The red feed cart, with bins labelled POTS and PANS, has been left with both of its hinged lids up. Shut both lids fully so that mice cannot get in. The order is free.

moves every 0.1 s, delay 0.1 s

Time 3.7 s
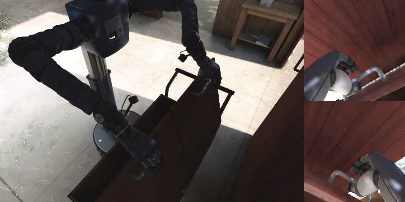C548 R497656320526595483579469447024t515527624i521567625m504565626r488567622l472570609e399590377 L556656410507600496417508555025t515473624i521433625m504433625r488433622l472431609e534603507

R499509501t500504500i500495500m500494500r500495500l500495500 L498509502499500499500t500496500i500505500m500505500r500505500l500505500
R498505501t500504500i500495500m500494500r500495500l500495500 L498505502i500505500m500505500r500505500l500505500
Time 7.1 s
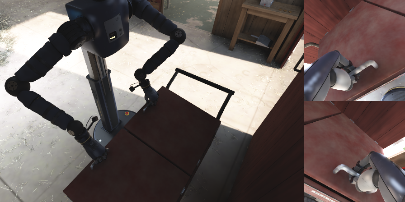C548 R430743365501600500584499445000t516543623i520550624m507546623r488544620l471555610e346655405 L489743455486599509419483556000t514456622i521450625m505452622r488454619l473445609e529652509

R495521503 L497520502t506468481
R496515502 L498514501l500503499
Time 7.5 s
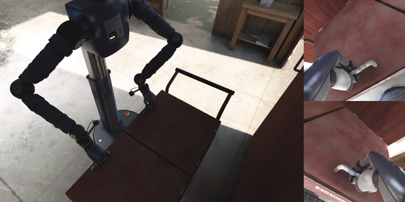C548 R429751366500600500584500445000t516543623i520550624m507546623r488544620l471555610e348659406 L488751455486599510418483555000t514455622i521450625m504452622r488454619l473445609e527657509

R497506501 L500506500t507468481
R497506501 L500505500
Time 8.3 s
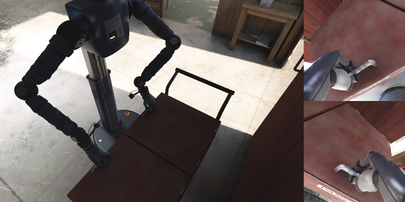C548 R428757366500600500584500445000t516543623i520550624m507546623r488544620l471554610e350663408 L487757456486599509418483555000t514455622i521449625m503454622r488454619l472445609e524660509

R499507500t505534480e503501497 L500506501i498520490m502506497
R499507499 L500506501
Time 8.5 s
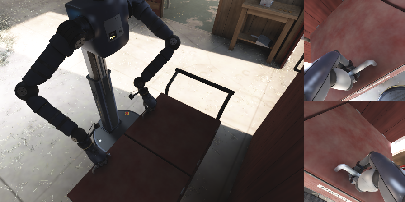C548 R428758366500600500583500445000t516544622i520551624m507547623r488543619l472553610e350663407 L487758456486599509418483555000t514454621i521449625m503454623r488454619l472446608e524661509

Rl501497499 Li498521490
Rr500503500l500499499 Lt506469481i497522489l500500501
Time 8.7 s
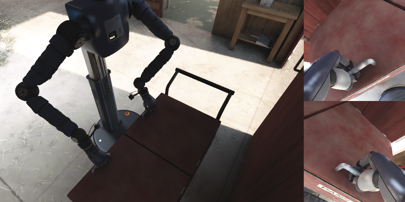C548 R428759366500600500583500445000t516544622i520551624m507547623r488543619l473552609e351663406 L487758456486599509418483555000t515453621i522449625m505453623r488454619l472447608e524661509

hold
Rr500503500 Lm500507496
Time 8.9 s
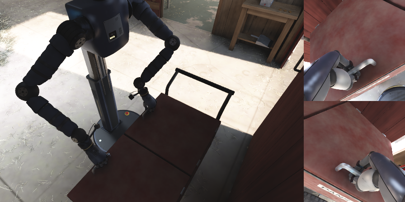C548 R428759366500600500583500445000t516544622i520551624m507547623r488545619l473551609e351663407 L487758456486599509418483555000t515453621i522450625m505453623r488454619l472446609e524662509

Rt504529484i499485493m498495498r500504501l500502501 Lt503482491i498512495m500504498
R499500499t501508496i500502500m498510502r499513503l498511502 L501500500t500498500i500501500m501500500
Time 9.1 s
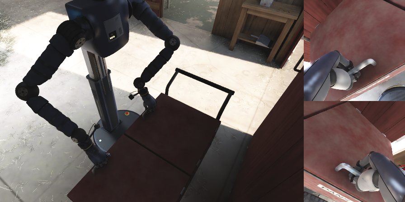C548 R428759366500600500583500445000t516544622i521551624m506547623r488546619l473552609e351663407 L487758456486599509418483555000t514453621i521450625m503454623r488454619l472446609e524662509

R499498500t500479502i501521502m498529503r499531503l499524502 L501498500t501501500i500498500m501498500r500498500l499498500
R500497500t500466502i499531501m499538503r500531501l500530500 L501497500t500502500i500498500m500497500r500497500l499496500
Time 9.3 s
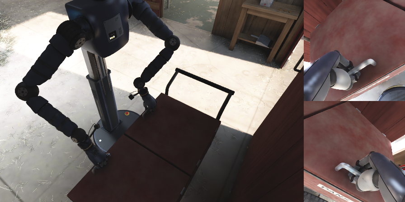C548 R428758366500600500583500444000t516543622i522557625m504557625r487559622l471563611e350663407 L487758456486599509418483555000t515456622i522447626m505452623r488454619l472446609e524661509

R500496499t499466503m500527501 L501496500t500503499i500495500m500496500r500496500l499495500
R500494500i499516500m500514499r500512499l501513498 L501494500t499508501i500492500m500491501r500491501l501494499
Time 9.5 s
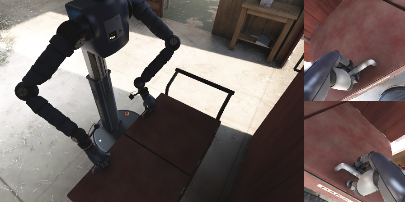C548 R428758366500600500583500444048t515517625i522578626m504582627r488578622l472582610e350662407 L488757456486599509418483555000t515456622i522445626m504451623r488451619l471443609e524661509

R500490500i499506500m500503499 L501491499t499522501i500485500m500483502r499483502l501490500
R500484500r500504500 L502485499t500527502i500480499m500475502r499474502l501484501
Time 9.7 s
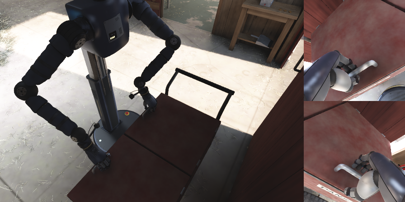C548 R428756366500600500583500444059t515510625i521584626m504585626r488583622l472586609e349661406 L488756456486599509418483555009t515464623i522439626m504443624r488444620l472438609e525660509

R500477500 L503477498t500527501i499478499m500475501r500478502l498478501
R500468500r500501500 L505468497t500516501i499484499m500481500r500481501l500484500
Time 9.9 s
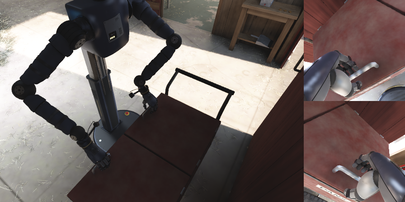C548 R428751366500600500583500444060t515509625i521584626m504585626r488584622l472587609e347658406 L488751455486599509418483555043t515483624i521424625m504426625r488426621l472425610e527657509

R500461500 L506462496m500490500r500489500l500488499
R500459500 L506460496i500497500l501494499
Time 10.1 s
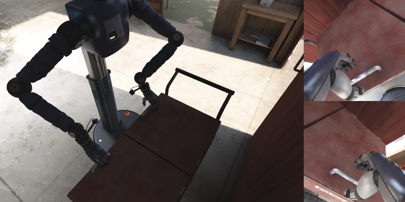C548 R428743366500600500583500444060t515509625i521584626m504585626r488585622l472587609e345652404 L490742454486599509418483555058t514490624i521417625m504417625r488418622l472416610e530651509

R500463500 L505463497
R501471501 L504471498
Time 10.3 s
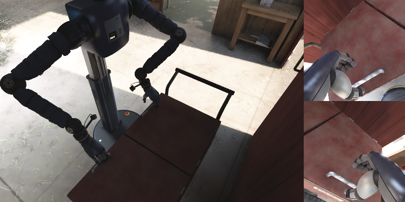C548 R428734366500600500583500444060t515509625i521584626m504585626r488585622l472587609e343645402 L491734454486599509418483555060t514490624i521416625m504416625r487416621l472413609e532646510

R501481501 L502482498
R500492500 L501492499
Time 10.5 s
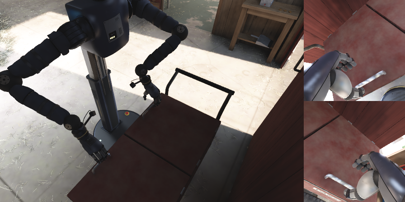C548 R428730366500600500583500444060t515509625i521584626m504585626r488585622l472587609e342642402 L491730453486599509418483555060t514490624i521416625m504416625r487415621l472413609e533643510

hold
hold
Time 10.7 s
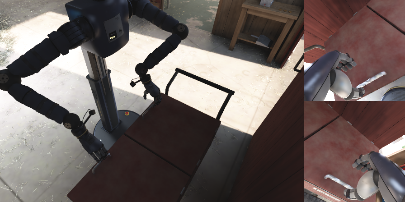C548 R428729366500600500583500444060t515509625i521584626m504585626r488585622l472587609e342641402 L491729453486599509418483555060t514490624i521416625m504416625r487415621l472413609e534643510

hold
hold
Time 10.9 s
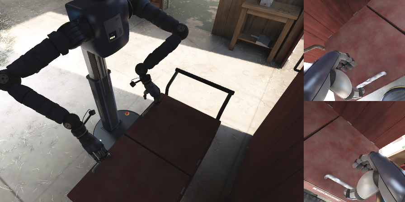C548 R428729366500600500583500444060t515509625i521584626m504585626r488585622l472587609e342641402 L491729453486599509418483555060t514490624i521416625m504416625r487415621l472413609e534643510

hold
hold
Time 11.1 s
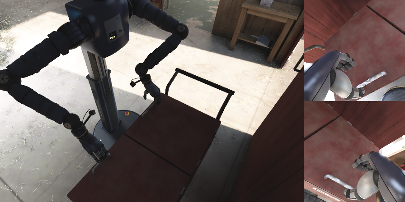C548 R428729366500600500583500444060t515509625i521584626m504585626r488585622l472587609e342641402 L491729453486599509418483555060t514490624i521416625m504416625r487415621l472413609e534643510

hold
hold
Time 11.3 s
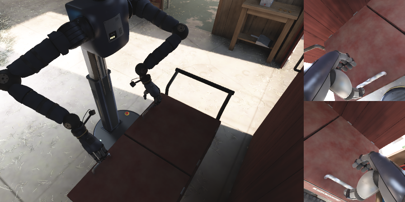C548 R428729366500600500583500444060t515509625i521584626m504585626r488585622l472587609e342641402 L491729453486599509418483555060t514490624i521416625m504416625r487415621l472413609e534643510

done
